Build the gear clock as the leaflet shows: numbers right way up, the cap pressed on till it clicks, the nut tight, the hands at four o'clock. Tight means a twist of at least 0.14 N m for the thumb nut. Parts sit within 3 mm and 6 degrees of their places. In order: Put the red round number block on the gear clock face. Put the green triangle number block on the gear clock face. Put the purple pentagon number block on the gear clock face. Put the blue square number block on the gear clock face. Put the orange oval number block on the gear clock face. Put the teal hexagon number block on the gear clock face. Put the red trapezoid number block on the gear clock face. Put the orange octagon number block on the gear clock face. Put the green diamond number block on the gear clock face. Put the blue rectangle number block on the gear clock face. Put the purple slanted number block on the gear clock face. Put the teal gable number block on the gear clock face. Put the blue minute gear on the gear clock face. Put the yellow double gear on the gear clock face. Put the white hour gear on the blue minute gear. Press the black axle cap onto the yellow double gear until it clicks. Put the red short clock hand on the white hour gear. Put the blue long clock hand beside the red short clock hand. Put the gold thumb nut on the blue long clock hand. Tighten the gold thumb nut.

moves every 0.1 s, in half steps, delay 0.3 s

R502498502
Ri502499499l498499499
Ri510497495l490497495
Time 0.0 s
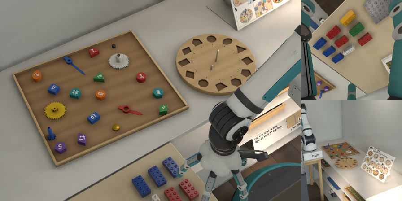C552 R548762397500600500413500450158t500410647i585472647m553573647r447573647l415472647e618637439

Ri519494490l481494490
Ri518494489l482494489
Ri517495487l483495487
hold
Ri509497492l491497492
hold
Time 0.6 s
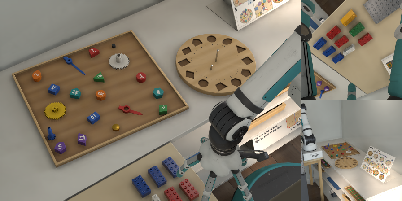C552 R548762397500600500413500451158t500410647i605466636m553573647r447573647l395466636e618637439

Ri504498496l496498496
R497496516t500504500m498497500r502497500
R492490538t500507500m496494500r504494500
R484488565t500510500m494492500r506492500
R479490589t500510500m494492500r506492500
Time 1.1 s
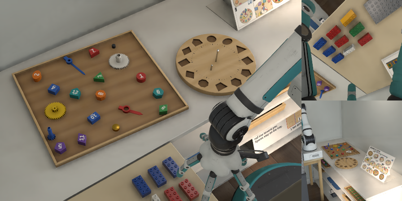C552 R547762400500600500413500451158t500413647i612463630m551571647r449571647l388463630e618637439

R474494603t500508500m494492500r506492500
R472496607t500506500m494492500r506492500
R472498609t500505500m494491500r506491500
R474498609t500506500m494491500r506491500
R474498609t500507500m494491500r506491500
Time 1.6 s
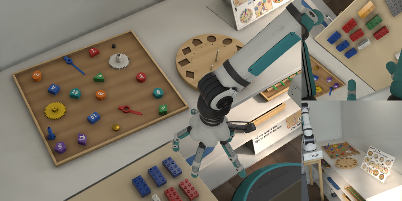C552 R540760425500600499413500450128t500427647i612463629m542558647r458558647l388463629e617635449

R474498609t500507500m493491500r507491500
R474500609t500508500m493491500r507491500
R474498609t500508500m493491500r507491500
R474498607t500508500m493491500r507491500
R474498607t500508500m494491500r506491500
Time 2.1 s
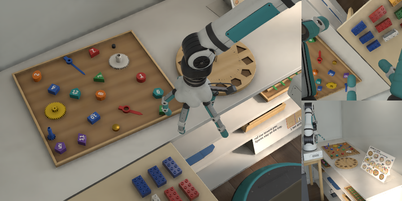C552 R532760455500600499413500450098t500438647i612463629m532544647r468544647l388463629e614636460

R474498607t500509500m497495500r503495500
R474498607t500510500m497496500r503496500
R474498607t500510500
R474498607t500506500
R474498607t500502499m499499499r501499499
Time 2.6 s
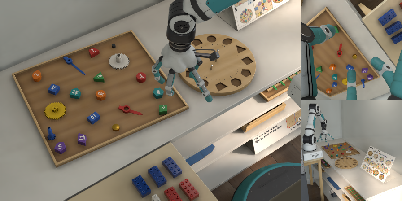C552 R524760485500600499413500450073t500452647i612463629m525534647r475534647l388463629e608640472

R474498607t500503500m500500499r500500499
R474498601t500502500
R477498591
R484498575
R489498557
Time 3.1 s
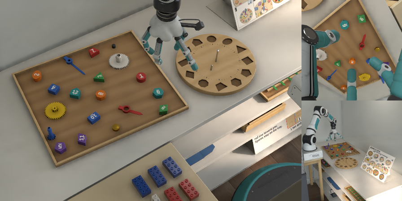C552 R516760514500600499413500450067t500458647i612463629m524533646r476533646l388463629e602648485

R494498534
R499498512
hold
hold
hold
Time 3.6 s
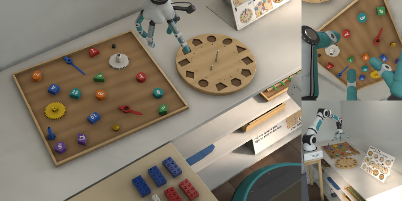C552 R513761525500600500413500450067t500458647i612463629m524533646r476533646l388463629e599654491

hold
R504496498
R506494496
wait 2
R502498500
hold
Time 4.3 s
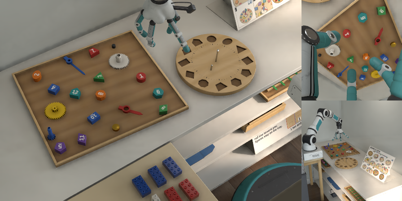C552 R513760525500600500413500451067t500458647i612463629m524533646r476533646l388463629e599653490

R504498500
R506498502 B500501501
R508496504 B500502501
R510498505 B501503502
R514498505500502500500 B501503503
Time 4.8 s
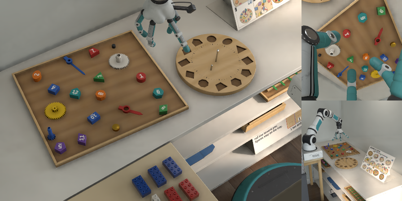C552 R513760525500600500413500450067t500458647i612463629m524533646r476533646l388463629e599653490

R514498509 B501504503
R517496511 B501505503
R519498511500502500500 B501506504
R521498511 B501507505
R521496515500502500500 B502508506
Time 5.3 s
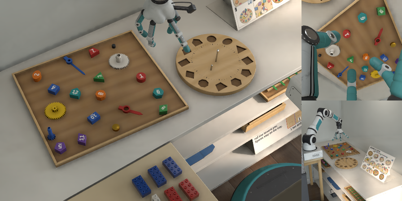C552 R513760525500600500413500450067t500458647i612463629m524533646r476533646l388463629e598652490

R525496517500502500500 B502508506
R527498520500502500500 B502509506
R531498520500504500500 B502510507
R531498520 B502511508
R531498522500502500500 B502511508
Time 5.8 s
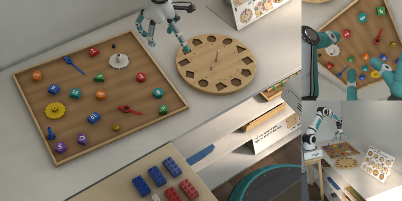C552 R513760525500600500413500450067t500458647i612463629m524533646r476533646l388463629e596649489

R535498524500504500500 B503511508
R537496526 B503512509
R537496526500504500500 B503513509
R539498526500504500500 B503514509
R540498528502504500500 B503514510
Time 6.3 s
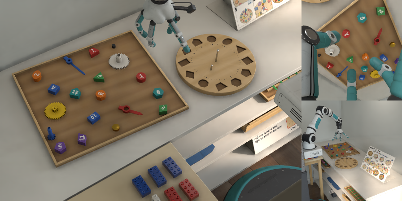C552 R513760525500600500413500451067t500458647i612463629m524533646r476533646l388463629e593646487

R542498529502504500500 B503514511
R542498531500504500500 B503515511
R542496533500504500500 B503516511
R544498531500504500500 B503516511
R546498533500504500500 B503516511
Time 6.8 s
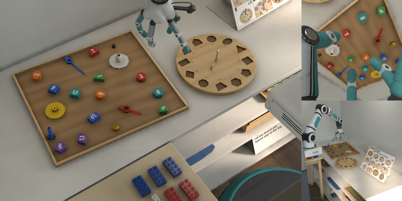C552 R513760524500600500413500450067t500458647i612463629m524533646r476533646l388463629e590643484

R546498533500504500500 B503516511
R546498533500506500500 B504516512
R546498533500506500500 B504516512
R546498535500504500500 B504517512
R548498535500504498500 B503517512
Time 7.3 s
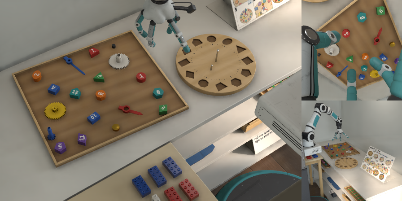C552 R513760524500600500413499450067t500458647i612463629m524533646r476533646l388463629e586640481

R548498535500504498500 B503517512
R548498535502504500500 B503516512
R546496535502506500500 B504516512
R548498533500506500500 B504517512
R546498533500504500500 B504517512
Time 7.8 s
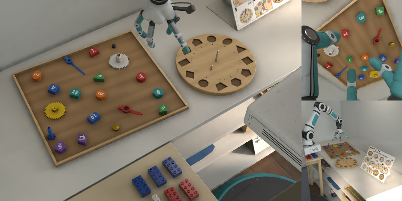C552 R513760524500600500413500450067t500458647i612463629m524533646r476533646l388463629e581637477

R544498533500504500500 B503516511
R544498535500504500500 B503516511
R546498533500504500500 B503516511
R544498531500504500500 B503515511
R542498531500506500500 B503515511
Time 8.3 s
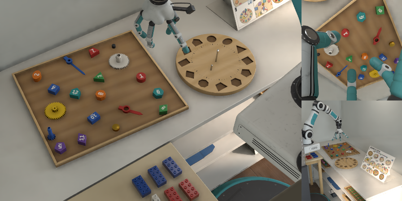C552 R512760524500600500413500450067t500458647i612463629m524533646r476533646l388463629e577636474

R542498531 B503515511
R540498528502504498500 B503514510
R538498528502504498500 B503514510
R538498528500504500500 B503513510
R537498526 B503513509
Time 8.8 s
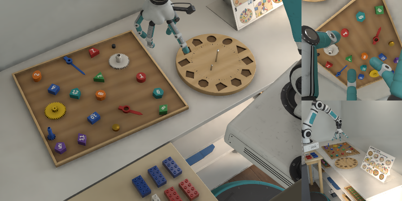C552 R512760523500600500413500450067t500458647i612463629m524533646r476533646l388463629e573634470

R535498526500504500500 B503512508
R533498524500504500500 B503511508
R533498522500504500500 B502511508
R531498522 B502511507
R527498520500502500500 B502510507
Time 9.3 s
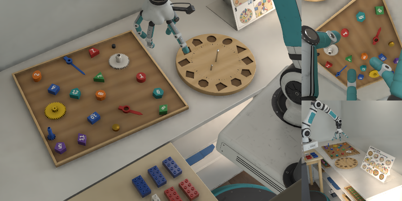C552 R512760523500600500413500450067t500458647i612463629m524533646r476533646l388463629e569634467

R523500517 B502508507
R523500515500502500500 B502507506
R523498515 B501507505
R519496515502502500500 B501507504
R517498511 B501506504
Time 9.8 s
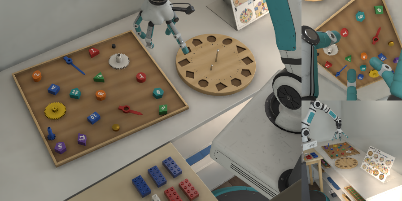C552 R512760523500600499414500449067t500458647i612463629m524533646r476533646l388463629e566634465

R514498509500502500500 B501505504
R512498509 B501504503
R512498507 B501503502
R510500505
R506498502 B500501501
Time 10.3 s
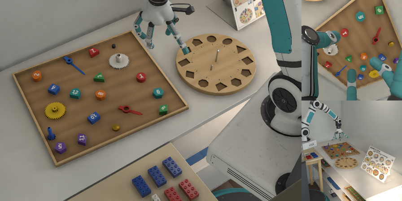C552 R512760523500600500414500450067t500458647i612463629m524533646r476533646l388463629e564633463

hold
R502498500
hold
hold
hold
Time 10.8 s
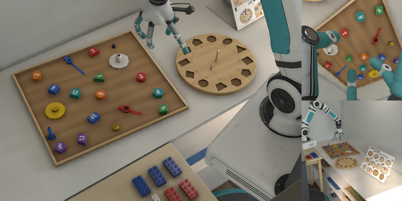C552 R512760523500600500414500449067t500458647i612463629m524533646r476533646l388463629e564633463

R502502500
R502512500e500514500
R502524500e500528500
R502536498e500538500
R502546498e498542502
R502550498e496546504
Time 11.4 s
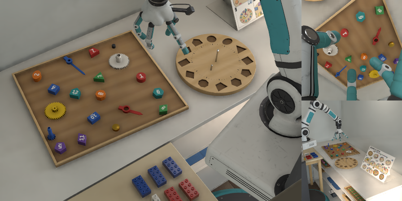C552 R512762523500600500414500449067t500458647i612463629m524533646r476533646l388463629e564637463

R502546500e498544504
R502540500e500542502
R504538500e500540500
R504536500e500540500
R502536500e500540500
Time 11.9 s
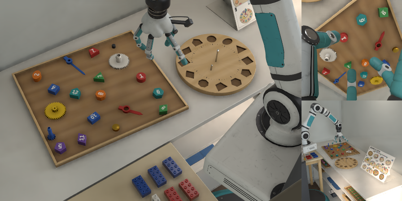C552 R512775523500600500414500449067t500458647i612463629m524533646r476533646l388463629e563648464

R502538498e500540500
R502538498e500540500
R502538500e500540500
R502536500e500540500
R502528500e502538496
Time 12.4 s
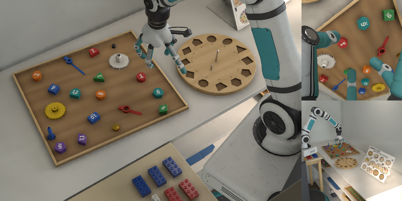C552 R512786523500600500414500449067t500458647i612463629m524533646r476533646l388463629e564659463

R502516500e504526494
hold
hold
hold
hold
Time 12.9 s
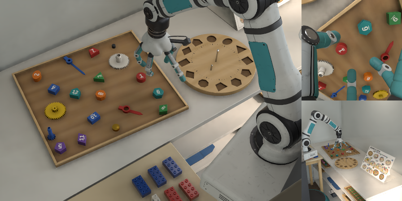C552 R512794523500600500414500449067t500458647i612463629m524533646r476533646l388463629e564667463

hold
R492502506500518500500t500504500m499498501r501498501
R483508513500540500500t500507500m497495501r503495501
R477512519500558500500t500507500m495493500r505493500
R473512520500572500500t500506500m496496500r504496500
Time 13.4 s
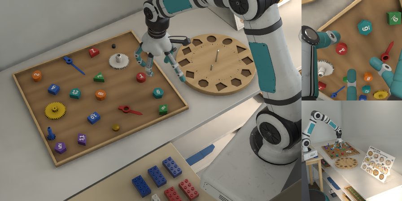C552 R511794523500600500411500454066t500459647i612463629m524533646r476533646l388463629e564668463

R473512520500580500500t500505500m496496500r504495500
R475516521500584500500t500506498i499501501m497496498r503496498l501501501
R477520519500584500500t500501500i501500500m499499500r501499500l499500500
R479524515502582502500t500500501m500499500r500499500
R485528511502578502500t500499501
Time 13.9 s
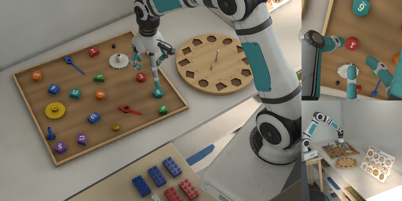C552 R503799529501600499404501529045t500470646i612464630m518525646r482525646l388464630e558673469

R491530510500568500500
R496532506500550500500
R498528502502532500500
R502516500500516502500
R502504498500504502500
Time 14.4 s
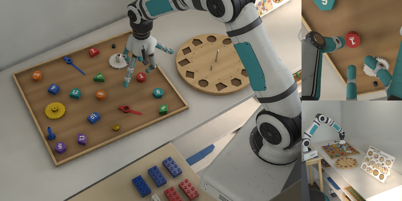C552 R499807532501600500439501579046t500469647i612464630m518525646r482525646l388464630e553679474

hold
hold
R502508500t500502500m499499500r501499500
R502518500500498500500t500502499
R502526500t500506497i499500500m497496498r503496498l501500500
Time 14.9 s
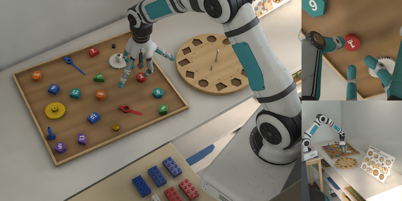C552 R499808532500600500442500581046t500469647i612464630m518525646r482525646l388464630e552680474

R500530500500498500500t500501500i501500499m499499500r501499500l499500499
R502532498t500503499i501500499m499498499r502498499l499500499
R502528498t500505498i499500500m497496498r503497498l501500500
R502518500t500498501i504499496m500500501r500501501l496499496
R502510500i504499496l496499496
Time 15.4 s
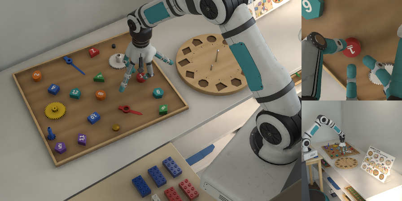C552 R499816532500600500441500581040t500473646i610464632m517523646r484522646l390464632e550684477

Ri504499497l496499497
Ri504499496l496499496
hold
hold
Rt500504500m498497500r502497500
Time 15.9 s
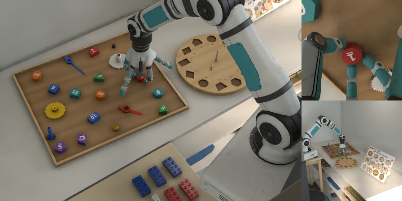C552 R499819532500600500441500581041t500471647i611464631m517523647r484523647l389464631e549686478

Rt500507500m496494500r504494500
Rt500510500m494492500r506492500
Rt500508500m494491500r506491500
Rt500505497i499500502m497496497r503496497l501500502
Rt500510493i496501504m494493494r505493494l504501504
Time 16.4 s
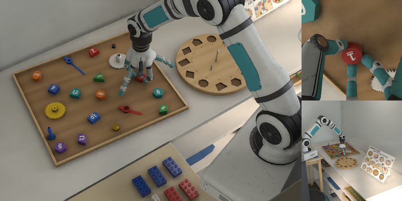C552 R499819532500600500441500581032t500476648i613464629m514519648r486520648l387464629e549685478

Rt500515490i494502505m492490491r508490491l506502505
Rt500514492i492502507m492491493r507490493l508502507
R504482500i493502505l507502505
R508454504i496501503l505501503
R529440520500498500500i497501502m493490494l503501502
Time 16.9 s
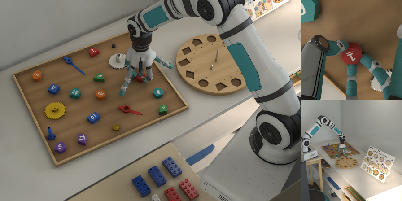C552 R499819532500600500441500581031t500477646i605466636m514519646r486519646l395466636e549686478

R558448539500496500500i495502503l506502504
R585466557500494500500
R602486570500492500500i495501503l505502503
R608496574500492500500i495501503l503501502
R610498577500490500500
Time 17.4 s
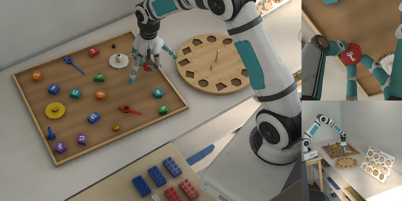C552 R511807540500600500438500579031t500477646i598468641m514519646r486519646l403468641e558679477

R610498577500490498500l502501501
R610498575502490498500
R610500573502490500500
R608498574500492500500l501500500
R604502572500492498500
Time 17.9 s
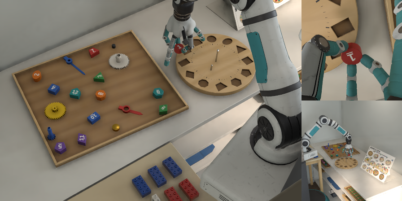C552 R540807561500600500431500573031t500477646i593469644m514519646r486519646l407470644e571681487

R594508566502494498500l502501501
R571520548502496498500l503501501
R543534527
R518532509
R504514500
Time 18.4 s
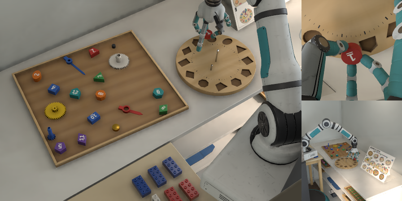C552 R566810580500600500427500568031t500477646i593469644m514519646r486519646l409471644e582689497

R500500498
hold
hold
hold
hold
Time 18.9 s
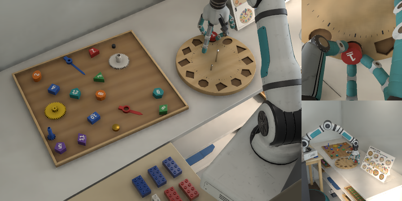C552 R569814581500600500427500568031t500477646i593469644m514519646r486519646l411471645e582692499

R498498498r508491495
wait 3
R500484498502502500500
R500476496502504498500
R500492496502504498500
R500516498500504498500
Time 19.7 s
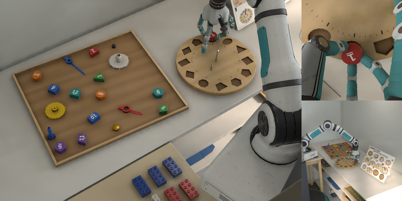C552 R568813581500600501427500568031t500477646i593469644m514519646r487519646l411471645e582691499

R500516498
hold
hold
hold
hold
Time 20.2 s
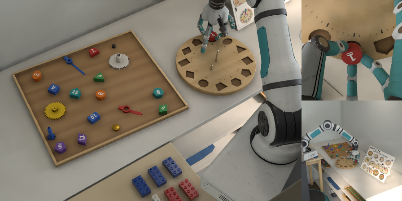C552 R568814581502600501429501570031t500477646i593469644m514519646r487519646l411471645e582692499

R500486498502500500500
R500478498
R500492498
R502514498t500512494m492491494r507490494
R502514498
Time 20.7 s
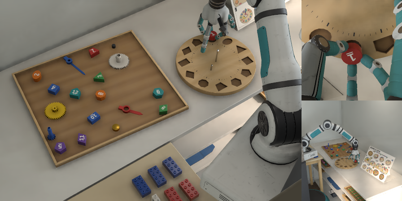C552 R568812581502600502429500570031t500477646i593469644m514519646r487519646l411471645e582690498

hold
hold
hold
R498500500
R498502502
R498506502
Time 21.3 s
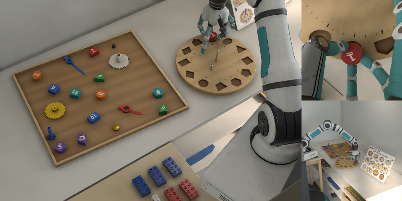C552 R569814581502600502429500570031t500477646i593469644m514519646r487519646l411471645e582691499

R500508500
R500508498
R500508498
R500508498
hold
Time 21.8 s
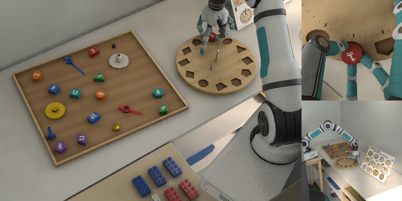C552 R568816582502600502429500570031t500477646i593469644m514519646r486519646l411471645e581693500

hold
Rm493492496
Rt500506497m496496498r503496498
Rt500499500m500499500r500500501
Rm500500499r500501500
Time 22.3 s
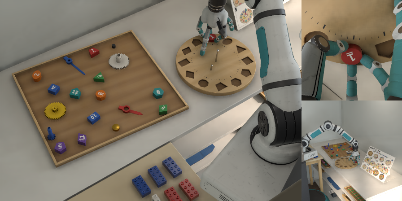C552 R568818582502600502429500570031t500477646i593469644m514519646r486519646l411471645e581694500

Rm501501500
Rt500500499r500501499
Rt500499500m501501500r499501500
Rt500498500m501503500r498502500
Rt500498500m502503500
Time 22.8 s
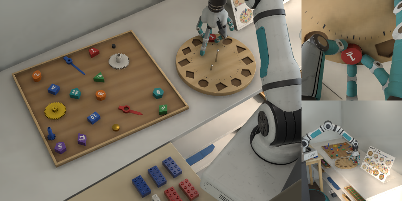C552 R568818582502600502429500570035t500475646i593469644m515520646r485521646l411471645e581693500

Rr499501500
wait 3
R500482498
R498456496
R479444487500502500500i509497494l489496494
R451448475500508500500i514496490r499501500l484495491
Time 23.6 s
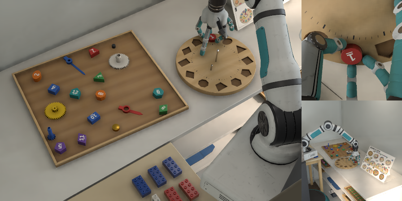C552 R568816582502600502429500570040t500472646i593469644m517523646r484522646l411471645e581693500

R422464463500516500500t500499500i515495489l485495490
R401482454500522500500i511497491l488496491
R391494448500526500500i507498494l491497493
R391498446500528502500l494498495
R391498446500530502500l497499497
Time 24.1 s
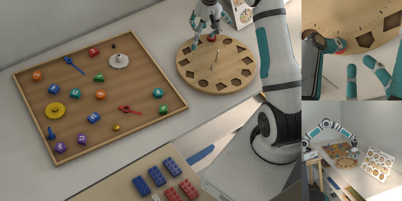C552 R552806574502600502437500578041t500472646i608465633m517523646r483523646l394466635e575685493

R389498447500532502500i502499499
R389498447500532502500
R391498448500532502500l498499498
R391496448500534504500
R391496448498534504500
